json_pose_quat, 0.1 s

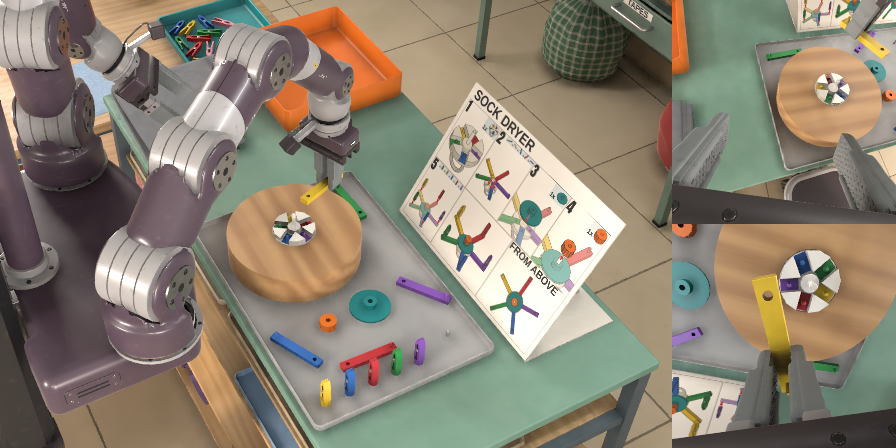R 482 84 1049, 2 4 -100, -40 91 3, 15. L 297 288 1132, 63 -27 -73, -39 -92 0, 94. Base. Camera -159 -1072 2247, 35 62 -71, 87 -49 1
{"right": {"position": [0.482, 0.084, 1.049], "rotation": [0.014, -0.207, 0.978, 0.016], "gripper": 0.015}, "left": {"position": [0.297, 0.288, 1.132], "rotation": [0.074, 0.912, -0.186, 0.358], "gripper": 0.094}, "base": [0.000, 0.000, 0.000]}

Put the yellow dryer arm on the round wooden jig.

{"right": {"position": [0.470, 0.125, 1.050], "rotation": [0.023, -0.340, 0.940, 0.025], "gripper": 0.000}, "left": {"position": [0.297, 0.288, 1.133], "rotation": [0.074, 0.912, -0.187, 0.359]}}
